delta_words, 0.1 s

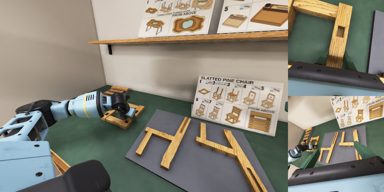R 343 118 146, -9 56 82, 93 33 -12, 110. L -84 421 522, 23 86 45, 89 0 -45, 44. Base. Head 43 26. Camera 436, 0 44 90, 100 0 0

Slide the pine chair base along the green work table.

R right 0 L left 13 near 26 tipleft 1 close 10 B500500500 E499500
